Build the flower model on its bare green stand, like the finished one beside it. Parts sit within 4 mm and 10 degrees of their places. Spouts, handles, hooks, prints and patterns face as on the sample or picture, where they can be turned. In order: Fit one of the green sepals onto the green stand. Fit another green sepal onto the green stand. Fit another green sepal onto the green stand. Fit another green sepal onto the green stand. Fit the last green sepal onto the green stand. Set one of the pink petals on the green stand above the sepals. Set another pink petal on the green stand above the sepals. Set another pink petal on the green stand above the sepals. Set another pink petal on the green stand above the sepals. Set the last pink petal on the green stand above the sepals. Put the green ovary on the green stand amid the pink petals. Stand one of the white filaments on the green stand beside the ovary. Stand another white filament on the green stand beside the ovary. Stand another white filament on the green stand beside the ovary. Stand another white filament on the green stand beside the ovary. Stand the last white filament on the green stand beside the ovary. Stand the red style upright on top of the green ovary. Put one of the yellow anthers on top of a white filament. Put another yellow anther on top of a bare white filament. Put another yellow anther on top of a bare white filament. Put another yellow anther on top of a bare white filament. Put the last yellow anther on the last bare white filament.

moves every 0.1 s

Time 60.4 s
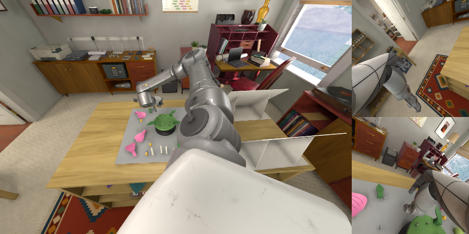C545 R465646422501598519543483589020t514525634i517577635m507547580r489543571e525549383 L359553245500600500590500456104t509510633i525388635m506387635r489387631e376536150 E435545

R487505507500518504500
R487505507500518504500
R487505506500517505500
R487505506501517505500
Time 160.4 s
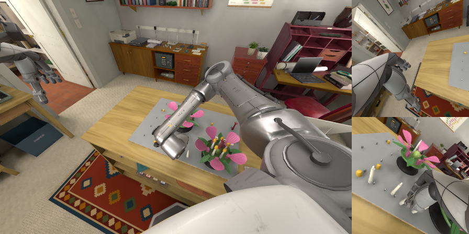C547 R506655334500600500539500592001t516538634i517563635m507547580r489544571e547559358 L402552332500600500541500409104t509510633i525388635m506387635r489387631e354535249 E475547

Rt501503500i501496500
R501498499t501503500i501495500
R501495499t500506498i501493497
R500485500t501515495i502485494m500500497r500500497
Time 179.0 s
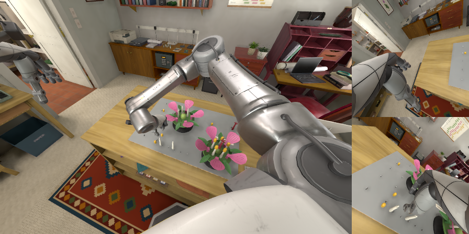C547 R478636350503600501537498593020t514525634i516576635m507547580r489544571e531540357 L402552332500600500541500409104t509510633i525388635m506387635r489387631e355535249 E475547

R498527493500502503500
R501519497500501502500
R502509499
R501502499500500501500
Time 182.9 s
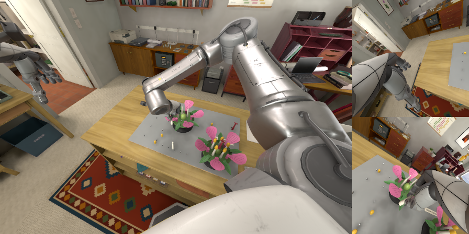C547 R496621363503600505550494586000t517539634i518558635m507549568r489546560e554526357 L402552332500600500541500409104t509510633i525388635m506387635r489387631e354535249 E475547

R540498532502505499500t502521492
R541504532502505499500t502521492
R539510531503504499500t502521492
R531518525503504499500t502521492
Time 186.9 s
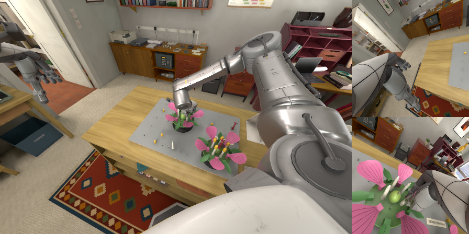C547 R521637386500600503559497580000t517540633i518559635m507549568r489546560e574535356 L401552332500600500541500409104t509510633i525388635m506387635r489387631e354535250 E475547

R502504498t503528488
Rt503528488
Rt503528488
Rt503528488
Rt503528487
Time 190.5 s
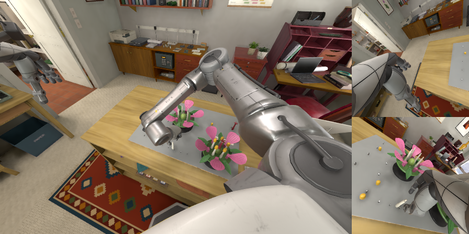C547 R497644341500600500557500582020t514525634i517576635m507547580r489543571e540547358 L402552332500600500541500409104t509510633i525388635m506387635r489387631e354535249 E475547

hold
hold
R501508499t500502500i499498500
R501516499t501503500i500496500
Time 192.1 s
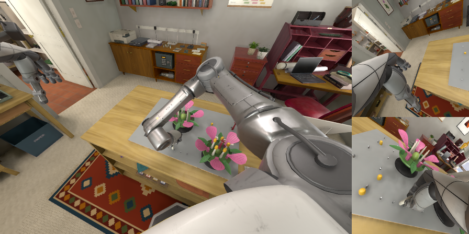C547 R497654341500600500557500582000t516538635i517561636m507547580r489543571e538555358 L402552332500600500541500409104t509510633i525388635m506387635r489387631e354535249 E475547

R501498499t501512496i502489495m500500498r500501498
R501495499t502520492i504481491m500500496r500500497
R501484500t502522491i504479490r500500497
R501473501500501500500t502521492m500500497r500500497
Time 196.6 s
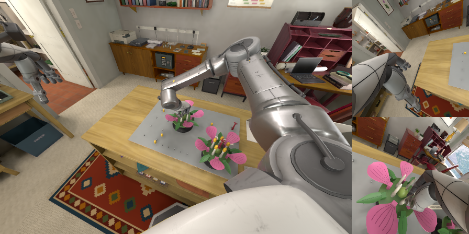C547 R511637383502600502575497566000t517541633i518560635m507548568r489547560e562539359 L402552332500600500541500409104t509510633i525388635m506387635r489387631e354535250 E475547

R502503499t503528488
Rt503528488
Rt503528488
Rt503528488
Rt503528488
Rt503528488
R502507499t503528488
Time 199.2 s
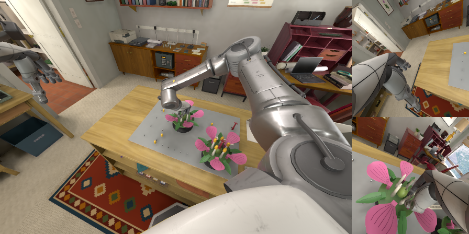C547 R512637382502600501575498566003t516536633i518564635m507548568r489547560e562539358 L402552332500600500541500409104t509510633i525388635m506387635r489387631e354535249 E475547

Rt500499500i499502500r500497507
Rm499499508r500497507
Rt500499501r500499506
R501491499t499495501i499504500m500501505r500500504
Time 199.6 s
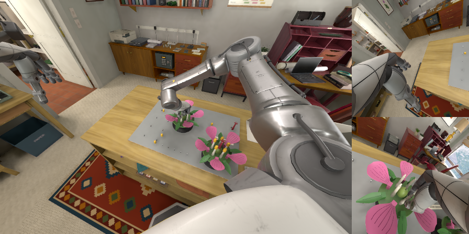C547 R512637382502600501575498566005t516535634i517566635m507547575r489544568e562539358 L402552332500600500541500409104t509510633i525388635m506387635r489387631e354535249 E475547

R502476500t499492500i500508500m500501505
R510466499t499492500i500508500m500500503
R524465498r500500501
R538474497500501500500i499503500m500500501e535478489
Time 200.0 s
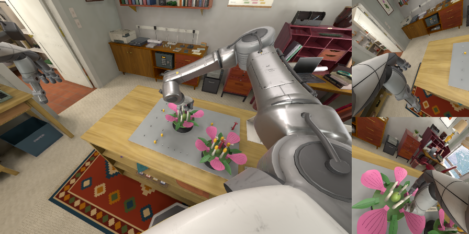C547 R515627382501600502575498566017t515528634i517574635m507547580r489544571e569531355 L402552332500600500541500409104t509510633i525388635m506387635r489387631e355535248 E475547

R547487498t500499500
R551498498499501500500t500499500
R552505498499501500500
R551509497
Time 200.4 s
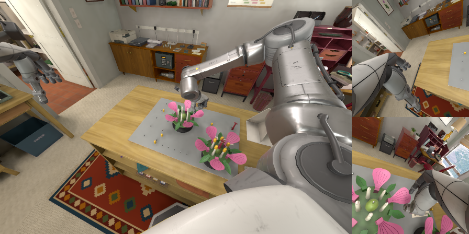C547 R537623381501600501576499565019t515526634i516576635m507547581r489544571e587526349 L402552332500600500541500409104t509510633i525388635m506387635r489387631e354535249 E475547

R549512497500501500500
R549513496500502500500
R549512496
R550512497500501500500
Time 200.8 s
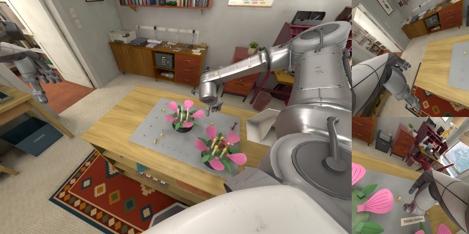C547 R558629380501600501577499563019t514526634i516576635m507547581r489544571e603527340 L402552332500600500541500409104t509510633i525388635m506387635r489387631e354535249 E475547

R550513497500501500500e526499480
R550513497
R549512497500501500500
R549512497
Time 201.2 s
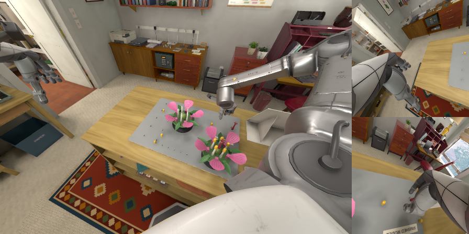C547 R580635379500600500578500563019t514526634i516576635m507547581r489544571e615527330 L402552332500600500541500409104t509510633i525388635m506387635r489387631e354535249 E475547

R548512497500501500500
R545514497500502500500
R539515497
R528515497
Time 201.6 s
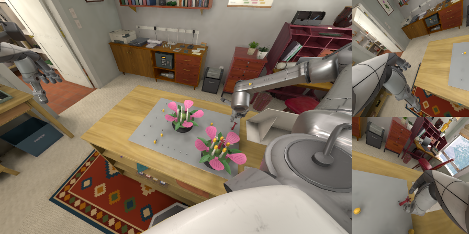C547 R597641378500600500579500561019t514526634i516576635m507547581r489544571e622528322 L401552332500600500541500409104t509510633i525388635m506387635r489387631e354535249 E475547

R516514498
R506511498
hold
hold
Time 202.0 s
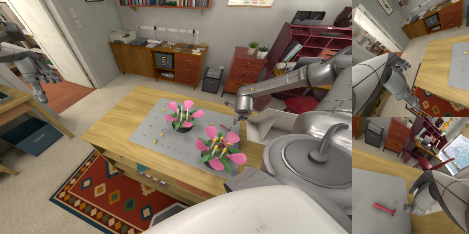C547 R603646378500600500579500561019t514526634i516576635m507547581r489544571e623529322 L401552332500600500541500409104t509510633i525388635m506387635r489387631e354535249 E475547

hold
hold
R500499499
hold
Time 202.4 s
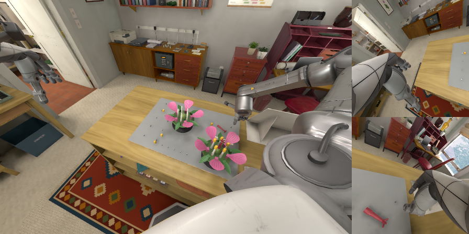C547 R603646378500600500579500561019t514526634i516576635m507547581r489544571e623530322 L401552332500600500541500409104t509510633i525388635m506387635r489387631e354535249 E475547

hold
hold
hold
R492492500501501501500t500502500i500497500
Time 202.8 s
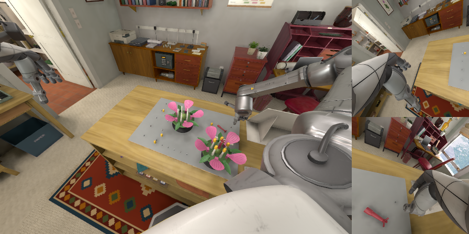C547 R603646378500600500579500561019t514526634i516576635m507547581r489544571e623530322 L401552332500600500541500409104t509510633i525388635m506387635r489387631e354535249 E475547

R483489501502501502500t501506499i501495499m500500499
R470498504504502503500t500502500i500499500e486503517
R460511506506503503500t500504499i500496499
R459518506506504504500t501510498i501490498m500500497r500500497
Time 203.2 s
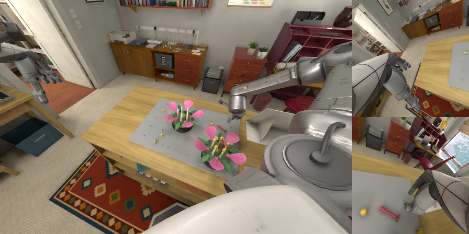C547 R591647381496600506581500558014t515530634i517573635m507547580r489544571e618531329 L401552332500600500541500409104t509510633i525388635m506387635r489387631e353535249 E475547

R466521504505503504500t500501500i500499500m500500501r500499500
R479519502503502503500t499495501i499504501
R490514500502501502500r500500502
R497508498502501501500
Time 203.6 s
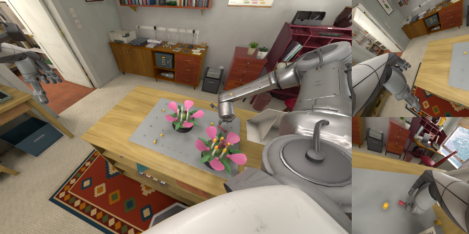C547 R582655382492599511583500555014t515529634i516572635m507547580r489543571e611538336 L402552332500600500541500409104t509510633i525388635m506387635r489387631e354535248 E475547

Rt500499500
hold
hold
hold
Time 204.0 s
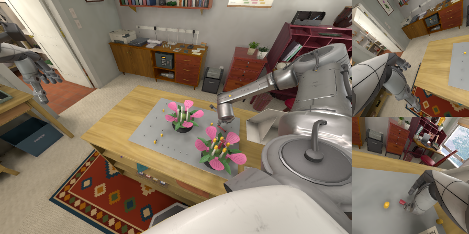C547 R581656382492599512583500555015t515528634i516572635m507547581r489543572e611539336 L402552332500600500541500409104t509510633i525388635m506387635r489387631e354535249 E475547

hold
R500498498
hold
R499498498
hold
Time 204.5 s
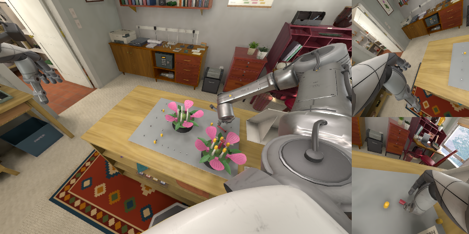C547 R581656382492599512583500555015t515528634i516572635m507547581r489543572e611538336 L402552332500600500541500409104t509510633i525388635m506387635r489387631e354535249 E475547

hold
hold
R500508499
R500517499
R500520500
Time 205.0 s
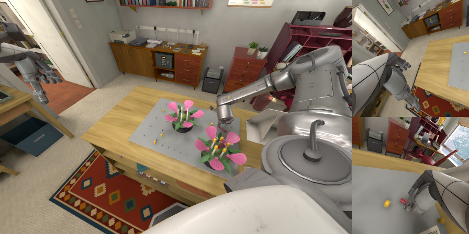C547 R581659382492599512583500555015t515528634i516572635m507547581r489543572e610541338 L402552332500600500541500409104t509510633i525388635m506387635r489387631e354535249 E475547

R499518501
R499512501
R498507500e492505506
hold
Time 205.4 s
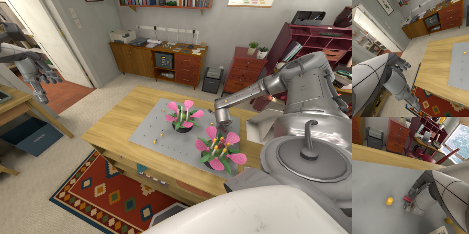C547 R581666383492599512583500555015t515528634i516572635m507547581r489543572e607545340 L402552332500600500541500409104t509510633i525388635m506387635r489387631e354535249 E475547

hold
hold
hold
R500499499t500503500i500497500
Rt501504500i500496500
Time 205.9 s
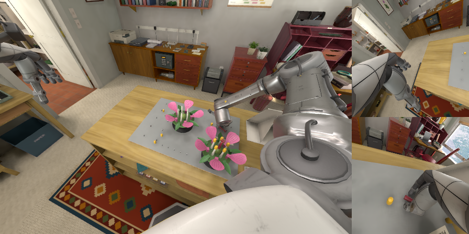C547 R581666383492599512583500555013t515530634i516571635m507547581r489543572e606545340 L402552332500600500541500409104t509510633i525388635m506387635r489387631e354535249 E475547

Rt501504500i500496500
Rt500504500i500496500
Ri500496500
Rt501503500i501496500
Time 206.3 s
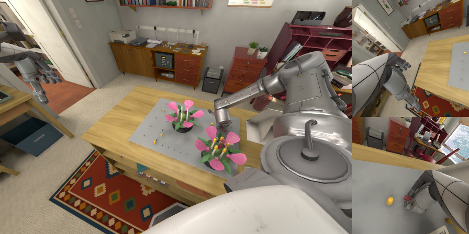C547 R581666383492599512583500555006t516534634i517566635m507547581r489543572e606545340 L402552332500600500541500409104t509510633i525388635m506387635r489387631e354535249 E475547

Rt501503500i501495500
Rt500503500i500496500
Rt500503500i500495500
Rt500502499i500497499m500500499r500500499
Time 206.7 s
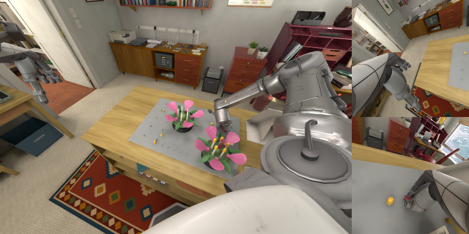C547 R581666383492599512583500555002t516536634i517562636m507547581r489544572e606545340 L402552332500600500541500409104t509510633i525388635m506387635r489387631e354535249 E475547

Rt500508498i501492497m500500497r500500497
Rt501513496i502488495m500500496r500500497
Rt501514495i502488495r500500497
Rt501515495i502487495m500500497r500500497
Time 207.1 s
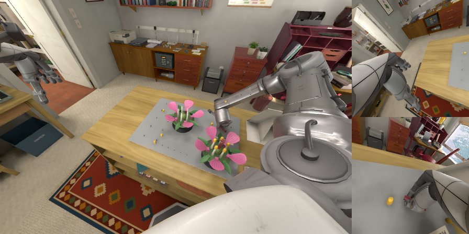C547 R581666383492599512583500555001t516537634i517561635m507548577r489544568e606545340 L402552332500600500541500409104t509510633i525388635m506387635r489387631e354535249 E475547

Rt501514496m500500497r500500497
Rt501513496m500500497r500500497
Rt501514496m500500497r500501497
R499494500500501500500t501514496m500500497r500501497
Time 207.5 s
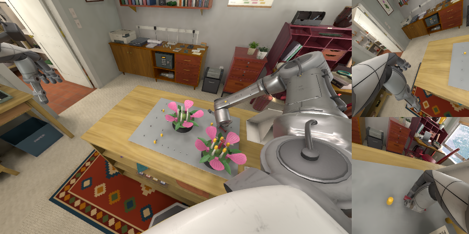C547 R581666383492599512583500555001t516537634i517561635m507548573r489544564e606545340 L402552332500600500541500409104t509510633i525388635m506387635r489387631e354535249 E475547

R498484502500503500500t501514496m500500497r500501497
R495481508500507500500t501514496i502487496m500500497
R491486518499513500500t501514496m500500497r500501498
R489491525499517499500t501514495m500501497
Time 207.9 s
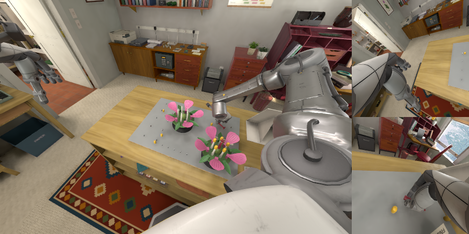C547 R579660387493599512589500546001t516538634i517561635m507548569r489545561e605543342 L401552332500600500541500409104t509510633i525388635m506387635r489387631e354535249 E475547

R487493528499518499500t501514495r500502499
R487494527500519500500t501514495
R488494526500519500500t501513496
R489494525500518500500t500513496
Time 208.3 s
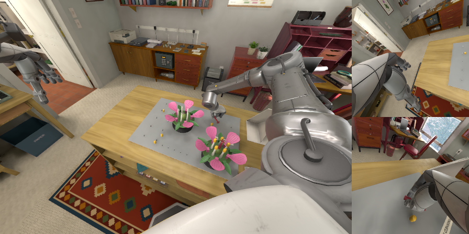C547 R574658399497599512598500519001t516538634i517561636m507549568r489547560e595547347 L402552332500600500541500409104t509510633i525388635m506387635r489387631e354535248 E475547

R488494526501518500500t500513496
R488497527501518499500t500513496
R487500527501518499500t500514496
R489504524501517500500t500514496
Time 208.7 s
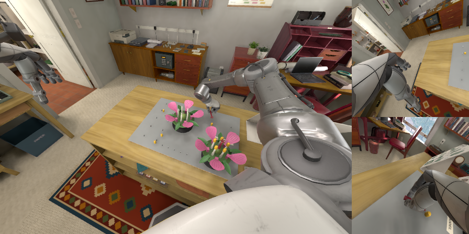C547 R569657413502599513599500488001t516537634i517561636m507549568r489547560e583554353 L402552332500600500541500409104t509510633i525388635m506387635r489387631e354535248 E475547

R491509519501516500500t500514495
R495512511502513500500t500514495
R497511504502508500500t500514495
R500507500501504500500t500514496
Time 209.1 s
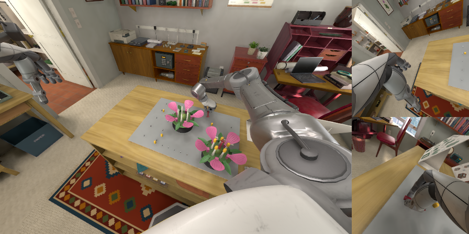C547 R567662417504599513596500472001t516538634i517561636m507549568r489547560e573563354 L402552332500600500541500409104t509510633i525388635m506387635r489387631e354535248 E475547

Rt500514496
R500500499t500514496
R500499499t500514495
Rt500514495
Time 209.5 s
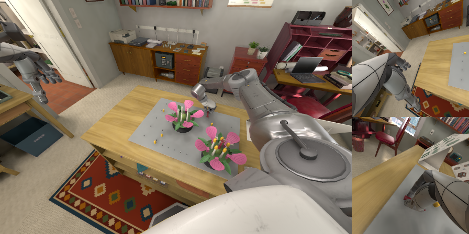C547 R567663418504599514596500471001t516538634i517561636m507549568r489547560e572564355 L402552332500600500541500409104t509510633i525388635m506387635r489387631e354535248 E475547

R500499499500500501500t500514495
R502502499498500504500t500514496
R503504499498500504500t500514496
R502505499499500502500t500514496
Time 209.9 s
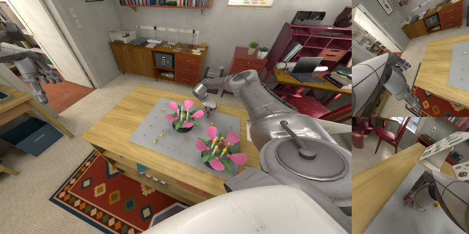C547 R568664418500599512596503471001t516537634i517561636m507549568r489547560e573565354 L402552332500600500541500409104t509510633i525388635m506387635r489387631e354535248 E475547

R500504498t500514495
R499502498t500514495
R499501498t500514495
Rt500513495
R500499499t500513496
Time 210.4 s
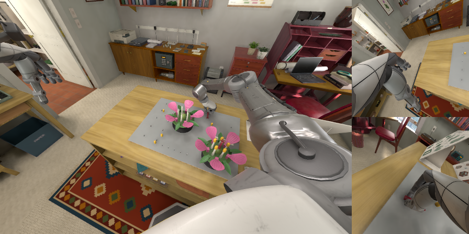C547 R568666418500599511596503471001t516538634i517561636m507549568r489547560e572567354 L402552332500600500541500409104t509510633i525388635m506387635r489387631e354535249 E475547

Rt500513496
Rt500514496
Rt500507498i501493498
Rt500500499i500499500
Rt500499500i500501500
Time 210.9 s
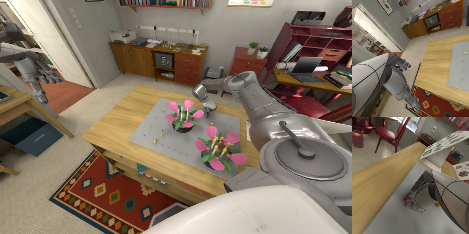C547 R567666418500599511596503471003t516536634i517562636m507549568r489547560e572567354 L402552332500600500541500409104t509510633i525388635m506387635r489387631e354535249 E475547

hold
Rt500500499i500502500
Rt500500499
Rt499496500i499506500m500500501
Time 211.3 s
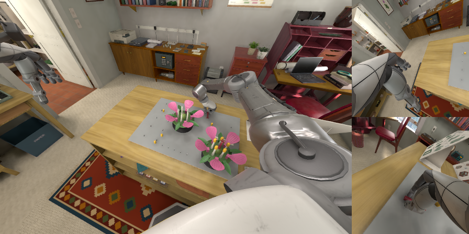C547 R567666418500599511596503471005t516535633i517563635m507549568r489547560e572567354 L402552332500600500541500409104t509510633i525388635m506387635r489387631e354535248 E475547

Rt499491500i499512499m500500502r500498505
Ri499514499m500498507
Rt500497501i499512500m499498509r500499506
Ri499506500m499500507r500499506
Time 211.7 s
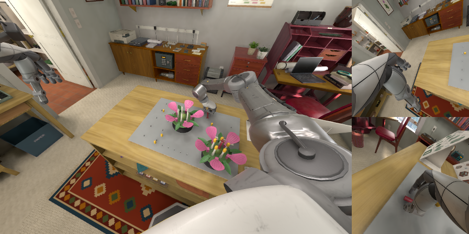C547 R567666418500599511596503471018t515527634i516576634m507547574r489545566e572567354 L402552332500600500541500409104t509510633i525388635m506387635r489387631e354535248 E475547

Ri499502501m500500505
Rt500501500i499499501r500499503
Ri500498501m500500502r500499502
Ri500497500
R500500498i500497500m500500501
R500498498i500496500m500500501
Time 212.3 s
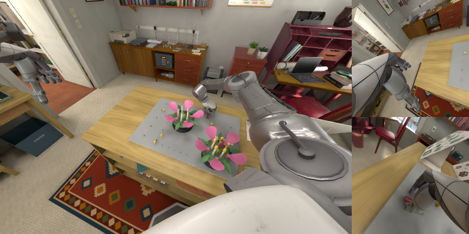C547 R568666418500599511596503471017t515528635i516576636m507547579r489543571e572567354 L402552332500600500541500409104t509510633i525388635m506387635r489387631e354535249 E475547

R500493498
R500488497
R500485497
R500487497
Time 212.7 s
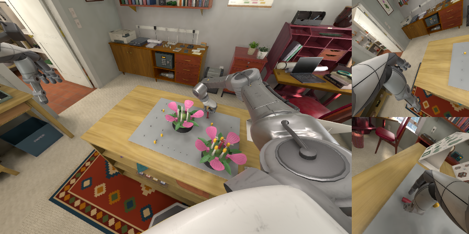C547 R568663417500599512596503471015t515528635i516573636m507547580r489543571e575563354 L402552332500600500541500409104t509510633i525388635m506387635r489387631e354535248 E475547

hold
hold
hold
hold
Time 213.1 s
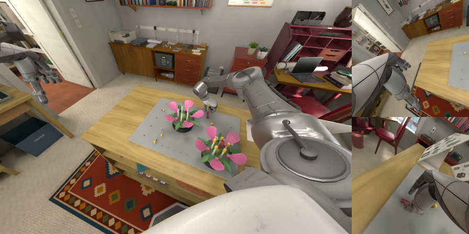C547 R568660417500599511596503471015t515528635i516573636m507547580r489543571e575562354 L402552332500600500541500409104t509510633i525388635m506387635r489387631e354535248 E475547

R500485498
R500470498
R500463498500497500500
R500465498501493499500
